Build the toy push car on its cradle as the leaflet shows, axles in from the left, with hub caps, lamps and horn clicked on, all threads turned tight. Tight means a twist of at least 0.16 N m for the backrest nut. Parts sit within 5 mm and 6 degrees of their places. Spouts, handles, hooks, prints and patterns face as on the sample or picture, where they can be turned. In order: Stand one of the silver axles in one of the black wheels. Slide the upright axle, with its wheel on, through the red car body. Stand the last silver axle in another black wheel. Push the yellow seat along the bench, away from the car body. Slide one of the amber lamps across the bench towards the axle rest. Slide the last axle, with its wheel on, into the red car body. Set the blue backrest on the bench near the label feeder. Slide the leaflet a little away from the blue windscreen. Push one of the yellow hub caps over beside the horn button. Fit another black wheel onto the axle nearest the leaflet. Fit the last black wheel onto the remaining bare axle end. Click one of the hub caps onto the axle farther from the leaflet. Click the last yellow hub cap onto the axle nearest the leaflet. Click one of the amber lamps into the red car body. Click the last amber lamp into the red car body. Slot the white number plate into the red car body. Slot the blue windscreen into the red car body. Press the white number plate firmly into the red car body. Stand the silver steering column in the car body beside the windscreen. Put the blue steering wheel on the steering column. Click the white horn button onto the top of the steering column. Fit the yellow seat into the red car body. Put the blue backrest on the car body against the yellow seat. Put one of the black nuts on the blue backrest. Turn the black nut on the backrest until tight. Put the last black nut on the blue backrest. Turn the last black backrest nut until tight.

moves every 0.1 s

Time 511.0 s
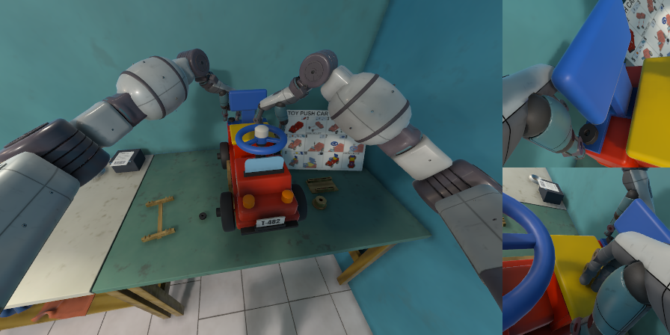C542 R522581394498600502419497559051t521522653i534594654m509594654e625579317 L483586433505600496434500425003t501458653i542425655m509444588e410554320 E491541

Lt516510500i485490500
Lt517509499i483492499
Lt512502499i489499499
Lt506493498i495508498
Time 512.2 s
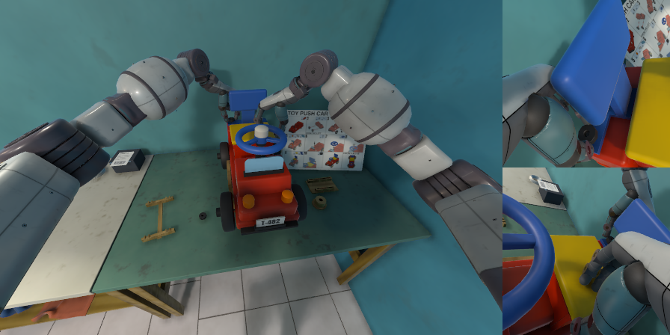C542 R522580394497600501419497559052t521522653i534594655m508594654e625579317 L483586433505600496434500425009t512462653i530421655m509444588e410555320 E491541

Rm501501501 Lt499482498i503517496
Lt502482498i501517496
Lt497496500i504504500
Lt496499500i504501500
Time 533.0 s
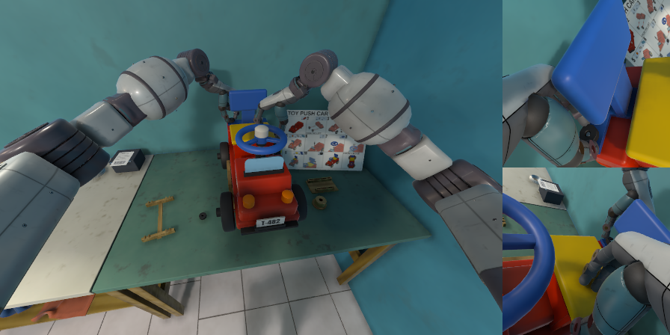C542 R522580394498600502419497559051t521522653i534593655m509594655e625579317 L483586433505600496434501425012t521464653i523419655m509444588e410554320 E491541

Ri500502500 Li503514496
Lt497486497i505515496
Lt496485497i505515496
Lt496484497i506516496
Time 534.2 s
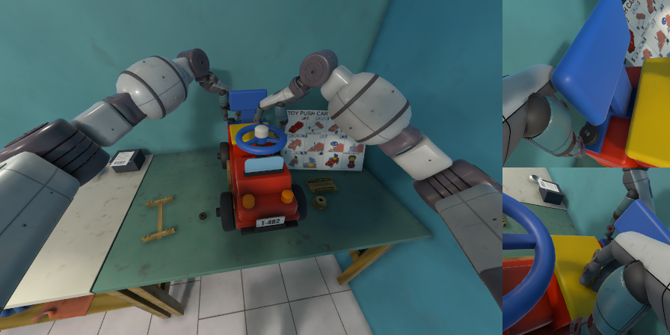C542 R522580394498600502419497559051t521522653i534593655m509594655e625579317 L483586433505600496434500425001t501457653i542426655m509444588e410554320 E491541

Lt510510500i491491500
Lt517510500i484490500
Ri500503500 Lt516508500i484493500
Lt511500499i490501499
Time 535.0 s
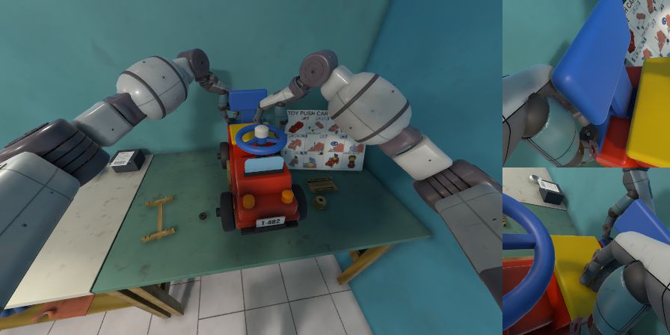C542 R522580394498600502419497559051t521522653i534594655m509594655e625579317 L483586433505600496434501425011t521463653i523419655m509444588e410554320 E491541

Rm500498500 Lt497486497i504515496
Lt497485497i505515496
Lt496484497i506516496
Lt497483497i506516496
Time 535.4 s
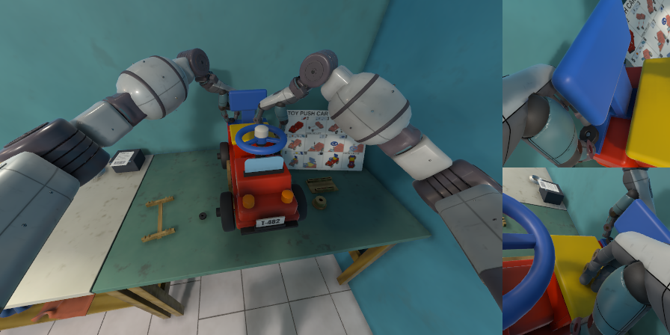C542 R522580394497600502419497559051t521522653i534594655m509593654e625579317 L483586433505600496434500425010t515462653i529420655m509444588e410554320 E491541

Lt498482497i505517495
Lt499482498i502517496
Lt501483498i500517496
Rm500499500 Lt496497500i504503500
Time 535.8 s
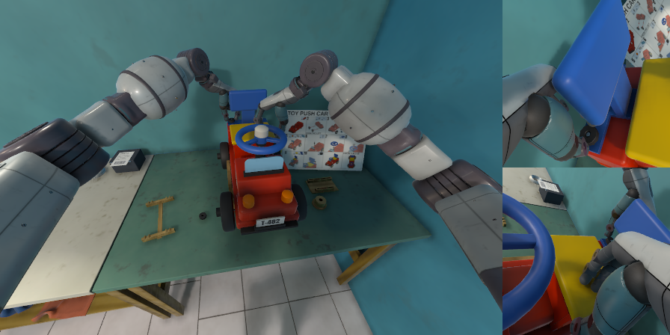C541 R522580394497600502419497559052t521522653i533595655m509593654e625579318 L483585433505600496434501425000t506456653i537427655m509444588e410554320 E491541

Ri500501500 Lt495501500i505499500
Lt494503500i506495501
Ri501500501m500500501 Lt498505500i501493500
Lt506508500i494491500
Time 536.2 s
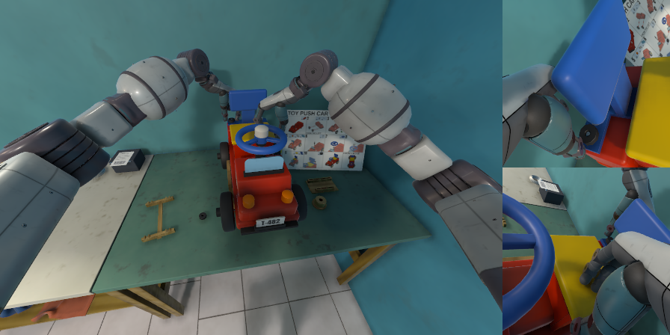C542 R522580394497600501419497559051t521522653i534594654m509593654e625579317 L483586433505600496434500425003t501458653i543425655m509444588e410555320 E491541

R501511501 Lt515510500i486490500
Lt518509499i484492500
R500511501m499501501 Lt514503499i488498500
Lt508495499i494506499
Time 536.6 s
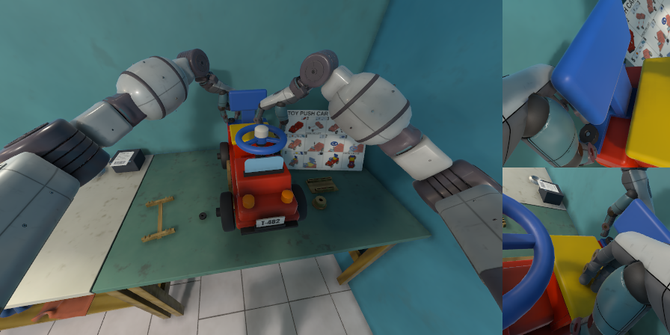C542 R522580394497600501419497559051t521522653i534594655m509593654e625579317 L483586433505600496434501425017t519467653i526415655m509444588e410555320 E491541

Lt504487498i499513498
Rm500502501 Lt502484497i501515497
Lt498486497i502515497
Lt497487497i503514496
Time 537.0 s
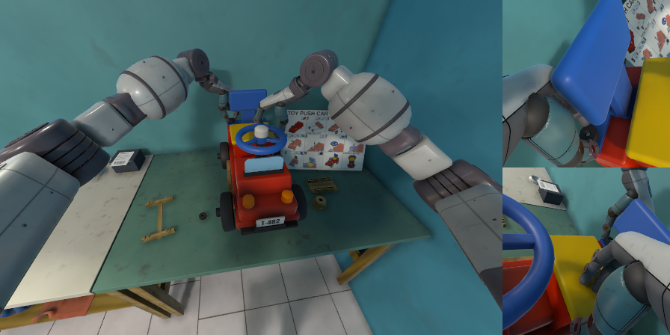C542 R522580394497600501419497559051t521522653i534594655m509593655e625579317 L483586433505600496434501425011t521463653i524419655m509444588e410554320 E491541

Ri500500499m500503501 Lt496486497i504515496
Lt496485497i506515496
Lt495483497i506516496
Lt495482497i505517496
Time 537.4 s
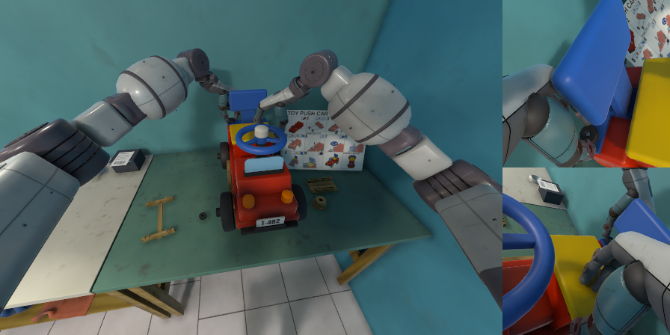C542 R522581394497600502419497559051t521522653i534595654m509593654e625579317 L483586433505600496434501425010t517462653i529420655m509444588e409554320 E491541

R501510501i500499501 Lt496482497i503518495
Rm501504501 Lt498482498i502517496
Lt500483498i500515496
R500511501m501503501 Lt500490499i501505499
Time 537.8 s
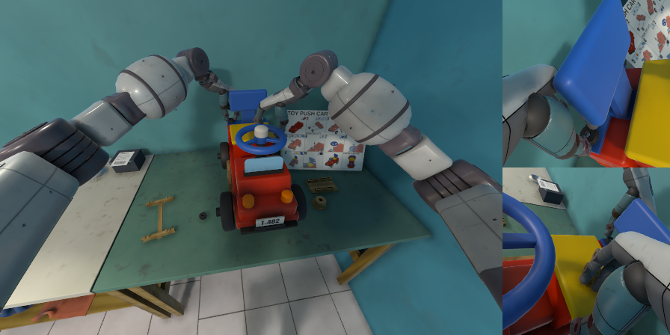C541 R522581394498600502420497559053t521522653i534596655m509594654e625579318 L483585433505600496434501425000t510457654i537432653m509444588e409554320 E491541

Ri499497500 Lt494497499i504497501
Lt490502498i506492501
Ri500496500 Lt492503498i504490501
R500511502 Lt502508499i498487501
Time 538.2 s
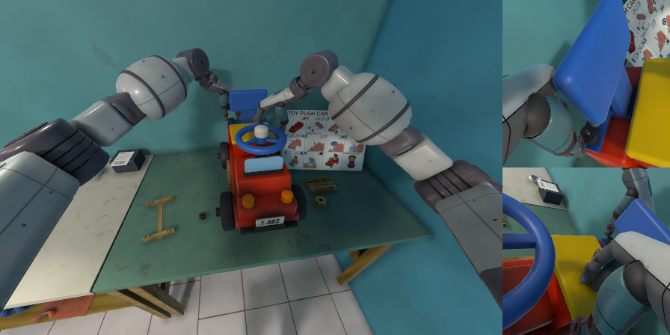C542 R522580394497600501420497559052t521522653i534595655m509594654e625579317 L483586433505600496434500425001t502457653i542426654m509444588e410554320 E491541

Rm500502501 Lt512511500i488489501
Lt517510500i483491500
Ri499497500 Lt499499500i501501500
Lt502501500i498500500m500501503
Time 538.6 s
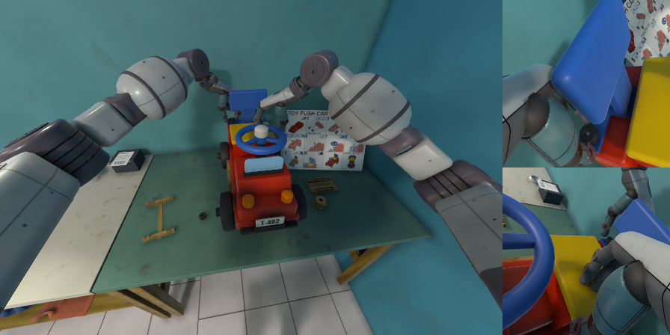C542 R522580394497600501419497559052t521522653i534594655m509594654e625579317 L483586433505600496434501425017t515467653i528415655m509444588e410554320 E491541

Ri499496500 Lt506503500i495499500m500501505
hold
Ri500496500 Li494498500
Rm500503502 Li497498500m500500501
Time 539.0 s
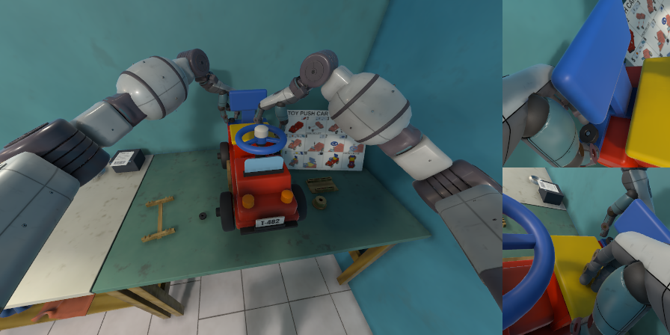C542 R522580394497600501419497559051t521522653i533594655m509593654e625579317 L483586433505600496434501425019t520469653i524415655m509445593e410555320 E491541

Lt501509502i500489502m499498509
Lt500524502i501476502m498488536
Lt501532501i507471502m497455557
Lt501532498i509469498m500432550
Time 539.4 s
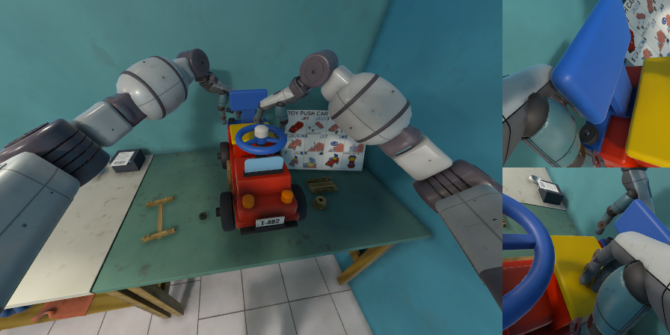C542 R522580394497600502419497559051t521522653i534594655m509593654e625579317 L483586433505600496434501425056t521490656i525392657m507435628e410555320 E491541

Lt501521497i507479497m502438526
Rm500504501 Lt500514497i505488497m503464505
Lm502485500
hold
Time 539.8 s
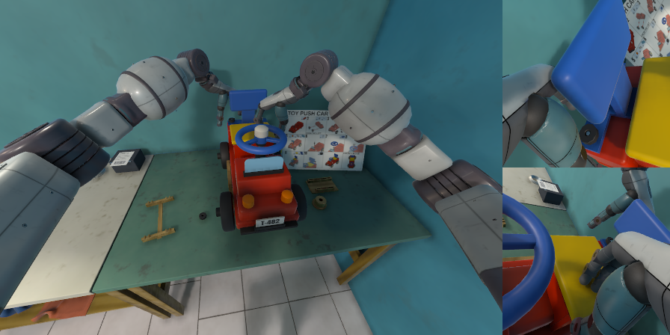C542 R522580394497600502419497559051t521522653i534594655m509593654e625579317 L483586433505600496434501425119t522512652i533372654m509372655e410555320 E491541

hold
Rm500504502 Li500499500
Lt500492502i500503501m500503500
L500502502500499500500t500489502i500507501m500507500
Rm500505502 Lt500486501i500509500m500510499
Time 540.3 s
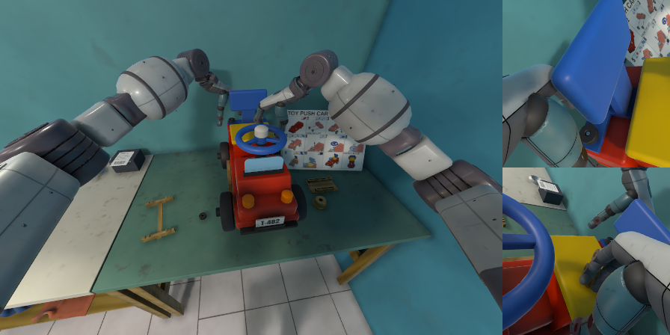C542 R522580394497600502419497559051t521522653i534594655m509594654e625579317 L483586433505600496434501425114t522508653i533375655m509373655e410555320 E491541

L500502502499499500500t500488500i500509500m500511500
Ri500496500 Lt500491499i500505498m500511500
L501502502500499500500t500491500i500505499m500511501
Lt500491500i500507500m500511500
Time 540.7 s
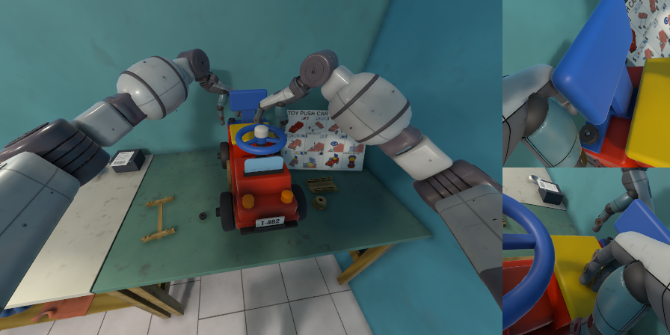C542 R522580394497600502419497559051t521522653i534594655m509594655e625579317 L483586433505600496435500424089t522494653i533385655m509386655e410554320 E491541

L500502502500499500500t500489500i500510500m500511500
L500502502500498500500t500489500i500511500m500511500
Lt500490500i500510500m500511500
L500502502499499500500t500491500i500510500m500511500
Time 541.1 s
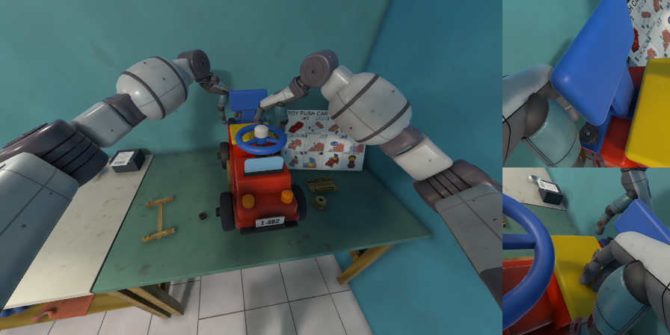C542 R522580394497600502419497559051t521522653i534594655m509594655e625579317 L483586434505600496437501423063t522482653i533397655m509400655e409555320 E491541

Rm500505501 L501502502499499500500t500492500i500511500m500511500
Ri500495499 L501502502t500493500i500511500m500506500
L500502502500499500500t500499500i500505500m500505500
Lt500498500i500505500
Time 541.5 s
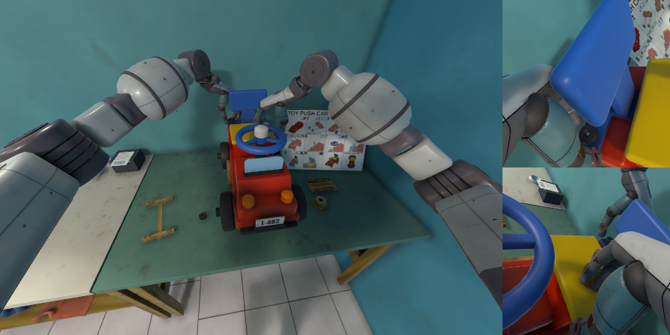C542 R522580394497600502420497559051t521522653i534594654m509594654e625579317 L483586434506600496438500422044t522474653i533409655m509410655e409555320 E491541

L500502502500499500500i500502499m500503499
Ri499496500m501505502 Lt499500500i500502500m500501500
Lt499500500
Ri499497500 Lt500496499i500502500m500502500
L501501502500499501500t500498500i500501500m500499500
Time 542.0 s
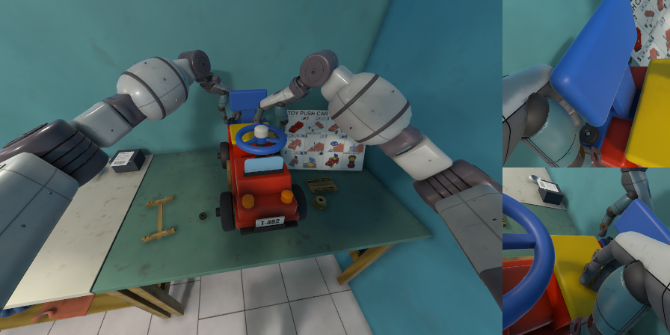C542 R522580394497600502419497559051t521522653i534593654m509594654e625579317 L483586434506600496438500421041t521473653i533411655m509412655e409555320 E491541

Lt500499500m500499500
Rm500504502 L501502501500499500500m500499500
hold
L499502502
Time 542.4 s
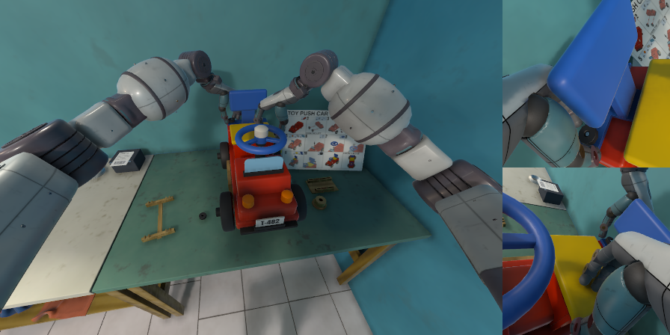C542 R522580394497600502419497559051t521522653i533593654m509594654e625579317 L484587434505600496439500420040t521472653i533412655m509412655e409555320 E491541

hold
Ri500498500m501504502
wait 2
Lt500498500i500501500m500502500
Ri499499500 Lt500495500i500505500m500505500
Lt500495500m500505500
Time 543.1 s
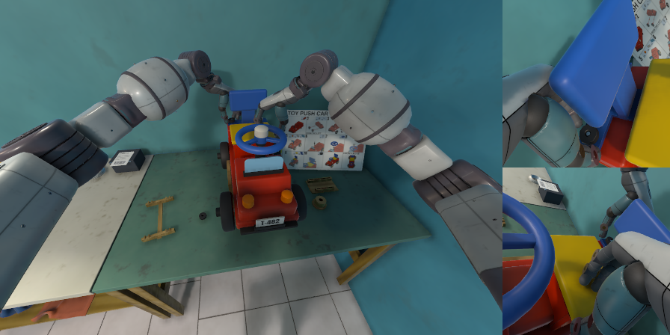C542 R522580394497600502419497559051t521522653i534593654m509594654e625579317 L483586434505600496439500420037t521470653i533413655m509413655e409555320 E491541

Rm500503502 Lt500495500i500505500m500505500
Lt500496500i500505500m500505500
Ri500499501 Lt500496500i500505500m500505500
Lt500496500i500505500m500505500
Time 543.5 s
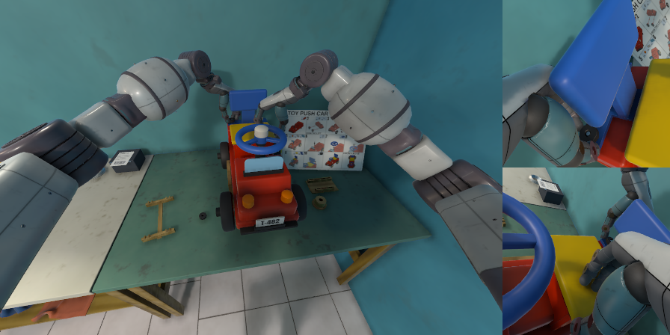C542 R522580394498600502419497559051t521522653i533593654m509594654e625579317 L483586434505600496439500420025t522466653i533420655m509420655e409555320 E491541

Lt500501500i500501500m500505500
Lt500499500i500501500m500501500
Ri500500499 Lt501489497i500506498m500504498
R500511501i500501500 Lt502477494i499511497m500509496
Lt502477493
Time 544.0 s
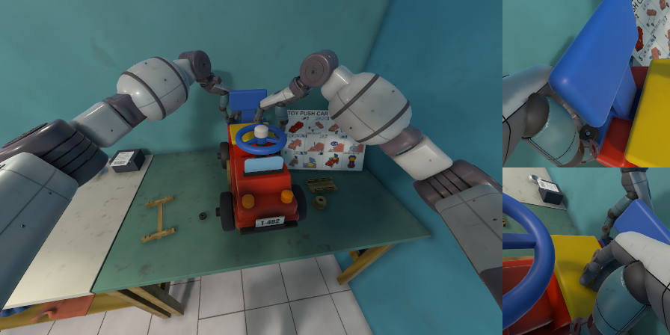C542 R522580394497600502419497559051t521522653i533593654m509594655e625579317 L483587434505600496439500420021t522464653i534422655m509423654e409555320 E491541

Li498511497m499510496
hold
Rm501502501
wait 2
Ri500501500m500502501 L500501502499503500500t502477493i498512496m500510496
L500501502500507500500
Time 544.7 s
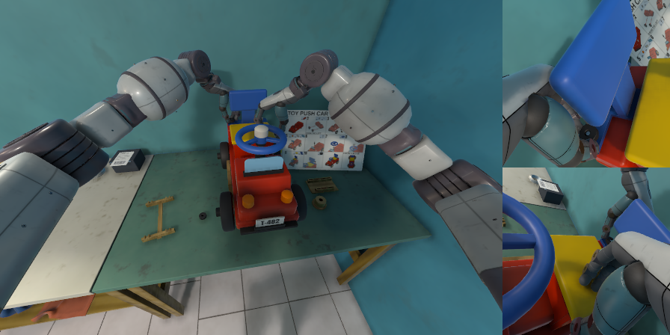C542 R522580394498600502419497559051t521522653i534593655m509595655e625579317 L483586434505600496437500422020t522463653i534422655m509423654e409555320 E491541

Ri500502500 L501501502500508500500t502476492
L500501502500508500500t502474491i498513496m499511495
L500501502499509500500t502471490i498515495m499512495
L500502502499509500500t501470489
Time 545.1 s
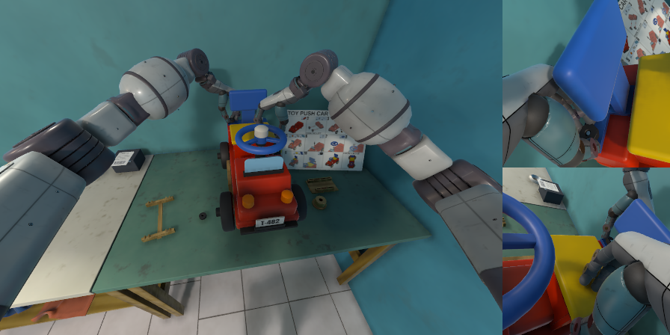C542 R522580394498600502419497559051t521522653i533593654m509595654e625579317 L483586434505600495428500431020t524463653i534421655m508424654e412555321 E491541

Rm500501501 L501502502500508500500i498516495m500512495e507496503
L501501502500508500500
L500501502500509500500
L501502502500509500500
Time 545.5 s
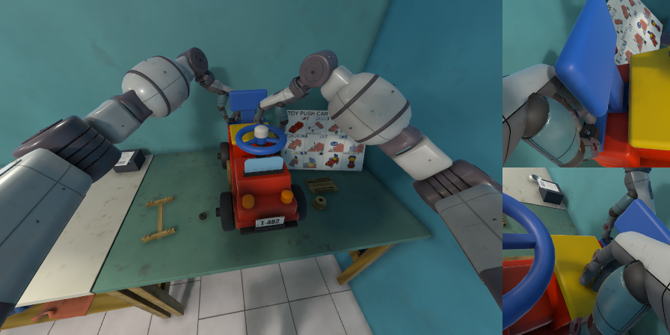C542 R522581394498600502419497559051t521522653i533593654m509594654e625579317 L483587434504600495420500440019t525463653i534421655m508425654e415554322 E491541

Ri501503501m500501502 L501502502500509500500
L500501502500509500500t498471489
L500502502499507500500
L501502502499504501500
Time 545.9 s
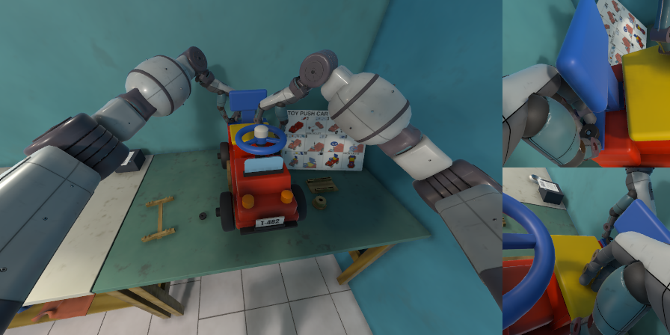C542 R522581394498600502419497559051t521522653i534593655m509594655e625579317 L483587434504600494415500448019t525463653i534421655m508425654e419553324 E491541

L501501502500503501500t496471489i498517494m500511495
Ri501503500m500501501 L500502502500503500500
L500502502500504500500
L500501502500504500500
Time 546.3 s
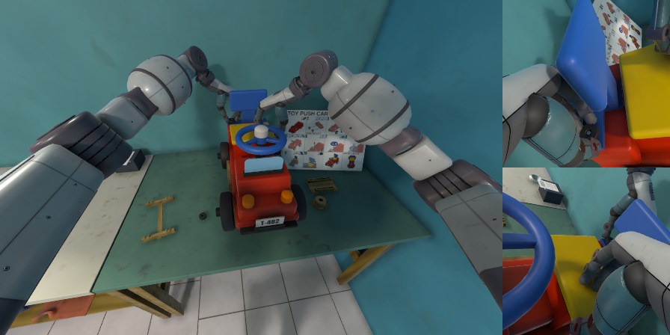C542 R522581394498600502419497559051t521522653i534594654m509594655e625579317 L483587434503600494413500451019t525463653i535422655m509425654e421553324 E491541

L500501502500503500500
Rm500500501 L500502502499503500500
L500502502499504500500
L500502502500504501500t495471489m499510495
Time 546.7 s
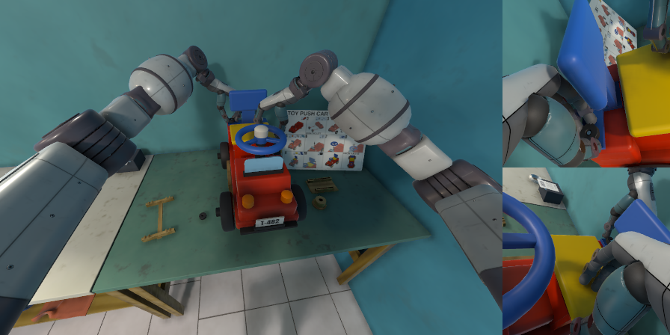C542 R522581394498600502419497559052t521522653i534594654m509594654e625579317 L483587434503600494411500455019t525463653i535421655m509425654e423552325 E491541

Ri500503501 L500501502500503501500
L500501502500503500500
hold
hold
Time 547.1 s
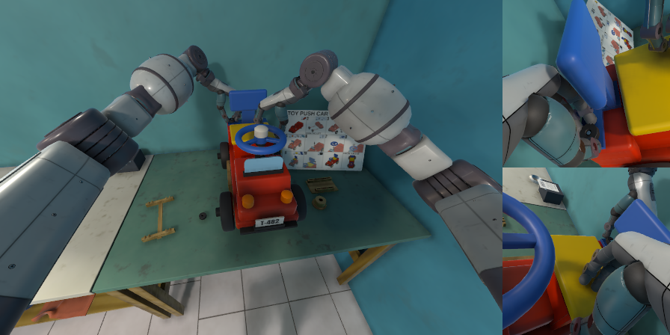C542 R522581394498600502419497559052t521522653i534594655m509595655e625579317 L483587434503600494410500457019t525463653i535421655m508425653e424552325 E491541

R500500501i500503500 Lt496478493i498512496m500507497
R499488501 Lt498492498i499504499m500503499
R498470502498500499500i499500500 Lt500501500i500499500m500499500
R498455502i500498500m500499499
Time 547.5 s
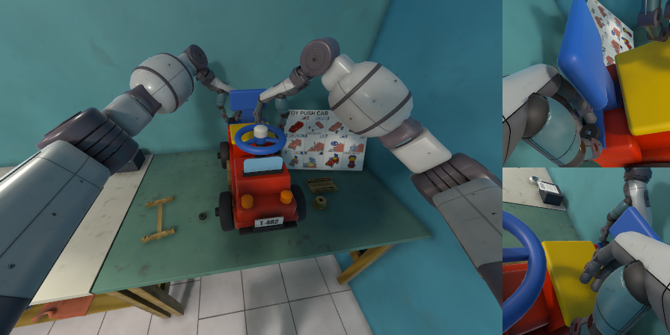C542 R522572393499600500419499559053t521522653i534596655m509594655e623576319 L483586434503600494410500457022t526465653i535420655m508424654e425551324 E491541

R498449501 Lt499500500m500499500
R498450500i500498500 Lt499500500i500499500m500499500
R499453501 Lt499502500i500498500m500497500
R499458501 L500500500t498506500i500494500m500491500
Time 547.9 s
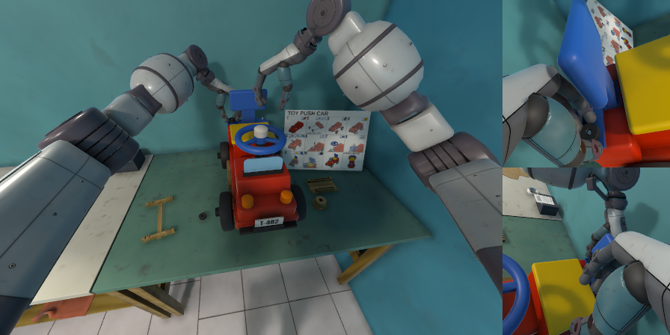C542 R521552394499600499419500559051t521522653i534594655m509593654e618566325 L483587434503600494409500458026t526466653i535418655m508422654e425551325 E491541

R499469501e494480507 L500490500500501500500t496511499i499490499m500488500
R500480500 L497480499t496508500i499492500m501490501
R501491500 L484477497499499502500t497504500i499496500
L468483495498496503500
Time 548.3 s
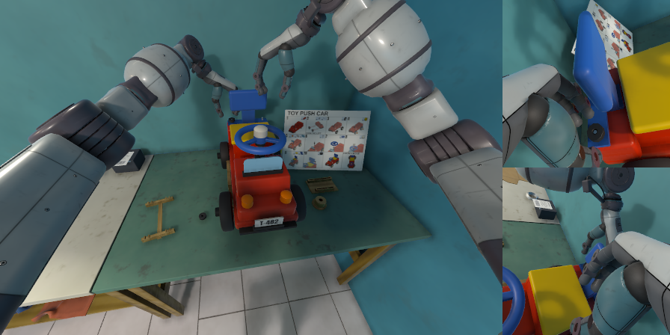C542 R521544394499600499419500559051t521522653i534594655m509594654e616559328 L479579434501600493410498457045t522475653i534409655m509411655e424548325 E491541

R499501500 L456490491498494503500m500499500e465495490
L451495487498492502500e454501484
L454498477500490502500e440510475
L463498466503489501500e431517467
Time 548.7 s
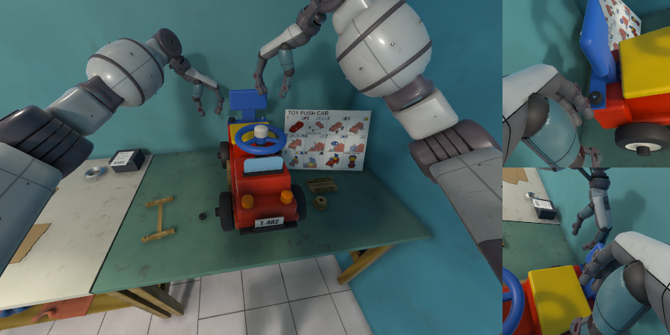C542 R521544393499600499419500559051t521522653i534594655m509594654e616559327 L460577426498600493416495446045t521475653i534410655m509410655e406548318 E491541

L473498456504489500500e430517460
L481498451503488499500
L489498451501487499500
L494501456500488498500
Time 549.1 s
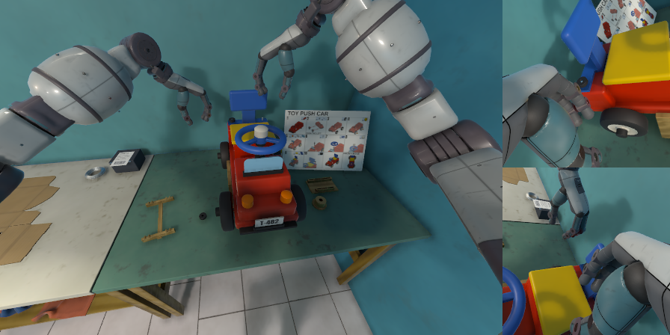C542 R521544394499600499419500559051t521522653i534594655m509594654e617560328 L453576409499600497426498433045t521475653i534410655m509410655e379554302 E491541

L498501468499491498500
L500501480498494498500
L502500491498497498500
L501501497499499499500
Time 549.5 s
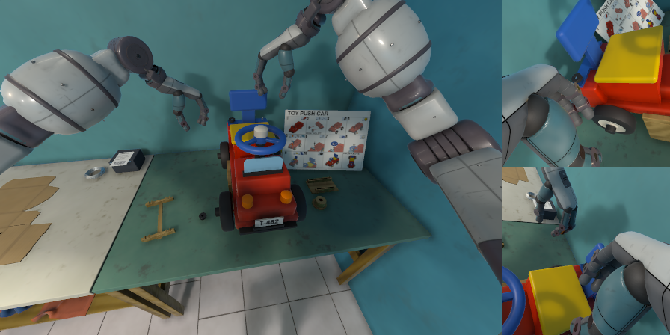C542 R521544394499600499419500559051t521522653i534594655m509594654e616559327 L452576399502600496433499426045t521475653i534410655m509410655e371556294 E491541

Le499497500
hold
hold
hold
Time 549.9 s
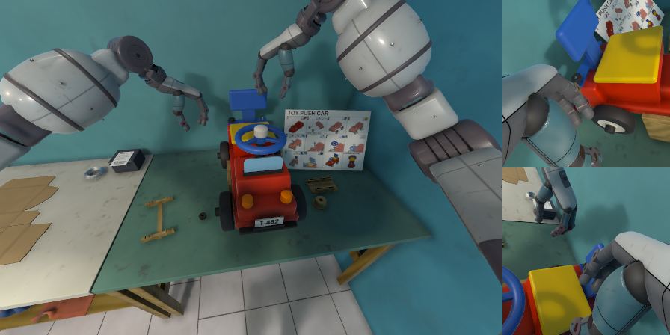C542 R521544394499600499419500559051t521522653i534594655m509594654e616559327 L452576399502600496433499426045t521475653i534410655m509410655e370555294 E491541

hold
L500500500
L500500499
hold
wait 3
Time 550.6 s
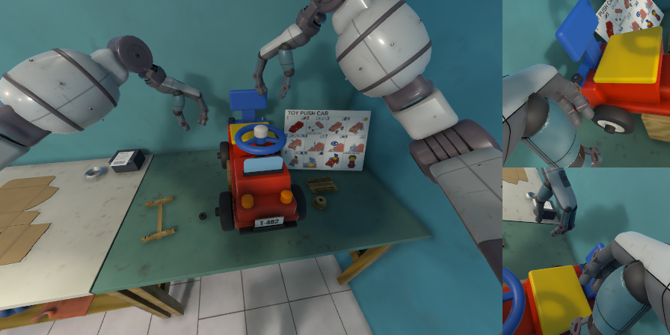C542 R521544394499600499419500559051t521522653i534594655m509594654e616559327 L452576399502600496433499426045t521475653i534410655m509410655e370555294 E491541

B499503500
B498506500
B497508500
B496511500
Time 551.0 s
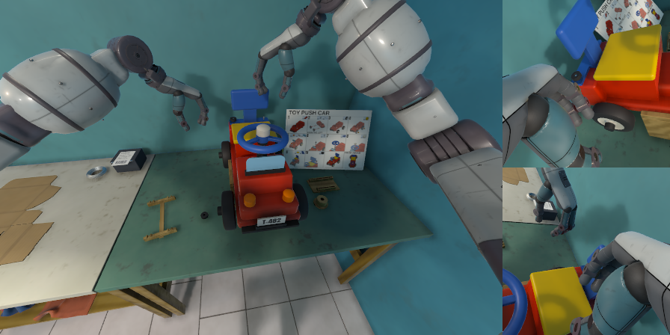C542 R521544394499600499419500559051t521522653i534594655m509594654e617559328 L452576399502600496433499426045t521475653i534410655m509410655e371555294 E491541

B494514500
B493517500
B493519500
B492522500
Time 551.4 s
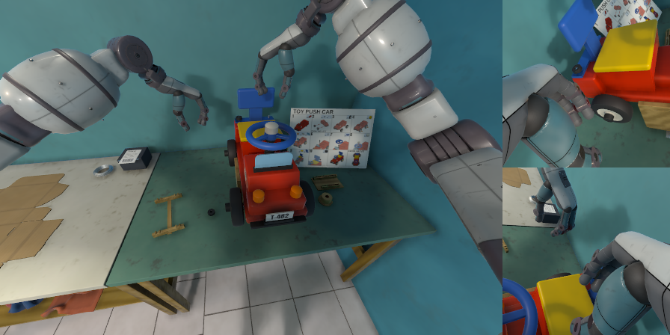C542 R521544394499600499419500559051t521522653i534594655m509594654e617559328 L452576399502600496433499426045t521475653i534410655m509410655e371555294 E491541

B491524500
B490527500
B489529500
B488531499
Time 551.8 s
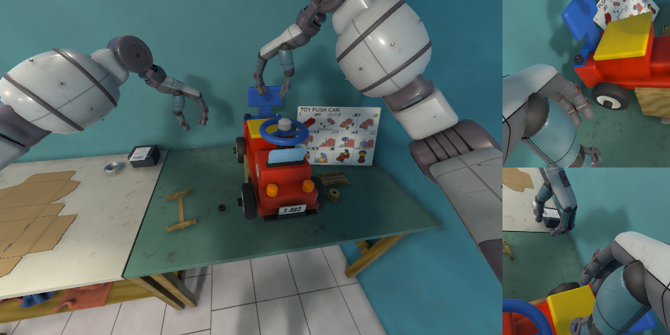C542 R521544394499600499419500559051t521522653i534594655m509594654e618559328 L452576399502600496433499426045t521475653i534410655m509410655e371555294 E491541

B488532499
B487534500
B486536500
B486537500
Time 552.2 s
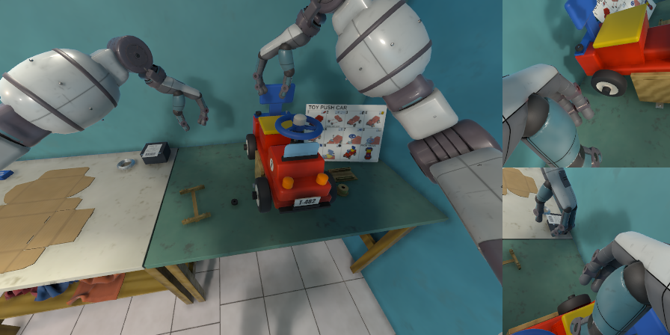C542 R521544394499600499419500559051t521522653i534594655m509594654e616559327 L452576399502600496433499426045t521475653i534410655m509410655e370555294 E491541

B486538500
B485539500
B485540500
B485541500
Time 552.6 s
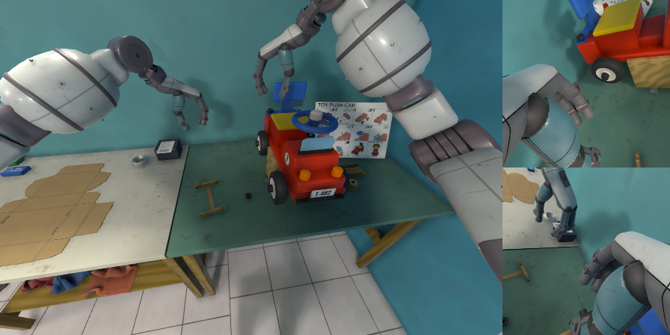C542 R521544394499600499419500559051t521522653i534594655m509594654e618559328 L452576399502600496433499426045t521475653i534410655m509410655e372555295 E491541

B484541500
B484542499
B484541499
B485541500
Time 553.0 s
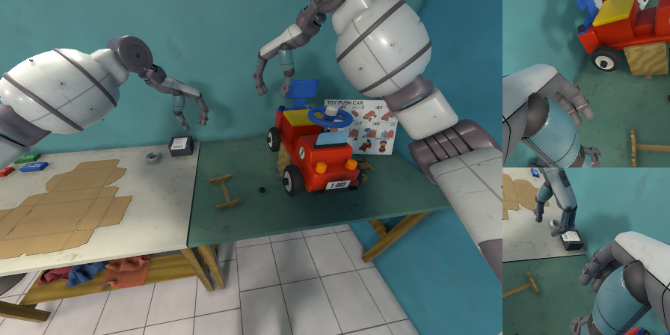C542 R521544394499600499419500559051t521522653i534594655m509594654e618559329 L452576399502600496433499426045t521475653i534410655m509410655e372555295 E491541

B485540500
B485540500
B485539500
B486538500
